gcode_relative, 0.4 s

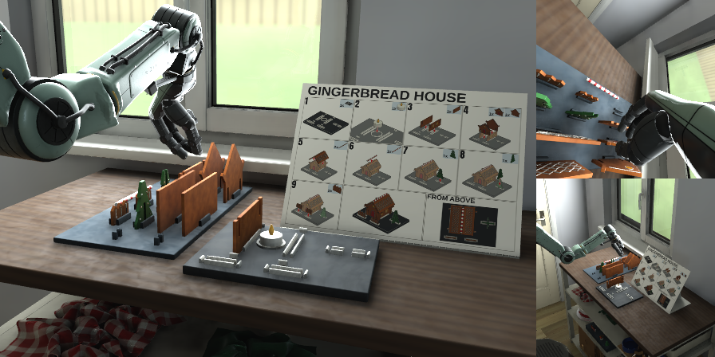R 761 -55 129, 31 -36 -88, 47 86 -19, 16, tips 19 39 148, 31 74 150, 8 73 150, -13 48 79. Base. Camera -195 -501 351, 93 27 -26, 28 -96 2

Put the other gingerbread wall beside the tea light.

G91 G1 X25.0 Y20.9 Z-15.8 A1.4 B3.2 C15.6 S15.5
